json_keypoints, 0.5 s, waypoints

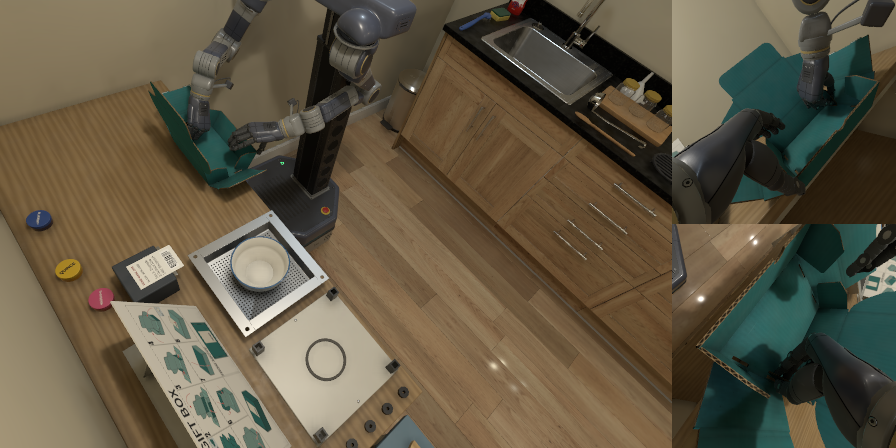R 452 -78 815, 41 -38 -83, 20 92 -33, 0, tips 13 34 124, 21 49 125, 5 50 123, -12 48 120, -28 90 109. L 355 106 866, 43 -22 -87, -78 39 -49, 88, tips 15 5 124, 21 -98 125, 4 -98 125, -13 -98 122, -28 -98 105. Base. Camera 866 847 1814, -49 -30 -82, -74 64 21
{"right": {"points": [402.7, -31.6, 913.9, 450.0, -87.0, 818.0, 454.0, -68.2, 811.3], "thumb": [12.6, 34.1, 123.9], "index": [20.6, 48.6, 124.9], "middle": [4.7, 50.3, 122.7], "ring": [-11.7, 48.1, 120.5], "little": [-28.1, 90.2, 108.9]}, "left": {"points": [302.6, 132.2, 971.1, 312.5, 127.0, 840.0, 397.0, 84.8, 892.6], "thumb": [14.9, 5.1, 124.4], "index": [21.0, -98.3, 125.5], "middle": [4.1, -97.9, 125.4], "ring": [-12.7, -98.1, 121.9], "little": [-28.0, -98.4, 105.4]}, "base": [0.0, 0.0, 0.000]}

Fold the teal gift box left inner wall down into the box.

{"right": {"points": [401.7, -31.0, 912.1, 449.9, -86.7, 816.8, 453.9, -68.2, 810.2], "thumb": [15.7, 51.2, 118.0], "index": [19.7, 35.6, 118.9], "middle": [4.7, 50.1, 122.6], "ring": [-11.5, 47.4, 119.8], "little": [-27.8, 90.2, 109.0]}, "left": {"points": [301.1, 129.8, 966.5, 313.3, 123.4, 835.9, 396.0, 82.0, 889.3], "thumb": [15.2, 4.3, 124.5], "index": [21.0, -97.9, 125.5], "middle": [4.1, -96.9, 125.4], "ring": [-12.7, -97.4, 121.8], "little": [-28.0, -98.0, 105.8]}, "base": [0.0, 0.2, 0.000]}
